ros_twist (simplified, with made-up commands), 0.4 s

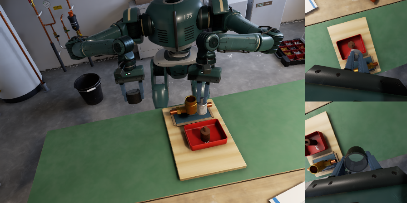R 486 -188 203, 29 3 -96, 8 -100 -1, 57. L 534 76 206, 36 -13 -92, -33 -94 0, 12. Base. Camera 1154 -6 777, -73 -12 -67, -4 99 -14

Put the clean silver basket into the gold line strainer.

right_twist: {linear: {x: 0.000, y: 0.000, z: 0.000}, angular: {x: 0.00, y: 0.00, z: 0.00}}
right_gripper: {position: 0.045}
left_twist: {linear: {x: -0.195, y: -0.068, z: 0.020}, angular: {x: 0.00, y: 0.01, z: -0.23}}
left_gripper: {position: 0.000}
cmd_vel: {linear: {x: 0.000, y: 0.000}, angular: {z: 0.000}}
